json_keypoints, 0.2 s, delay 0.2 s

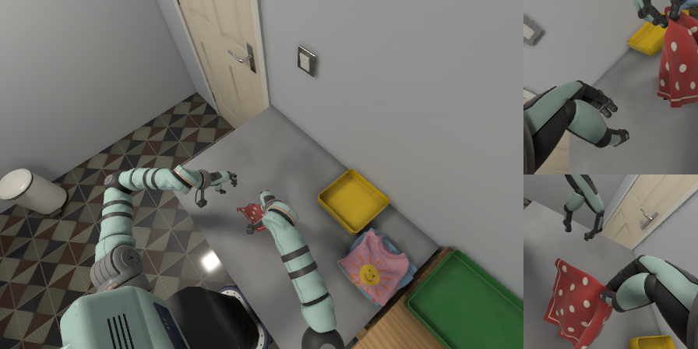R 516 147 211, -11 10 -99, 49 87 4, 0, tips 14 37 102, 14 49 105, 4 45 104. L 468 304 181, 6 -7 -100, -100 -1 -6, 31, tips 12 -17 105, 18 -61 105, 3 -61 105. Base. Camera 394 -127 983, 22 43 -88, 78 -61 -11
{"right": {"points": [529.0, 134.2, 329.7, 511.1, 138.1, 210.6, 520.8, 155.6, 211.4], "thumb": [14.3, 37.5, 102.4], "index": [13.7, 49.1, 104.7], "middle": [4.0, 45.4, 103.8]}, "left": {"points": [460.9, 312.6, 300.1, 442.6, 303.8, 179.2, 493.3, 304.1, 182.1], "thumb": [12.4, -17.3, 104.5], "index": [17.6, -60.6, 105.3], "middle": [3.3, -60.8, 105.2]}, "base": [0.0, 0.0, 0.000]}

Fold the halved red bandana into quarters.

{"right": {"points": [512.0, 147.9, 330.3, 494.2, 151.0, 211.3, 503.5, 168.7, 212.0], "thumb": [16.1, 56.9, 92.0], "index": [17.0, 31.3, 96.8], "middle": [4.2, 38.9, 100.5]}, "left": {"points": [458.2, 334.4, 300.0, 439.2, 328.9, 179.0, 489.5, 325.5, 181.8], "thumb": [12.3, -17.4, 104.5], "index": [17.7, -60.3, 105.3], "middle": [3.3, -60.6, 105.2]}}
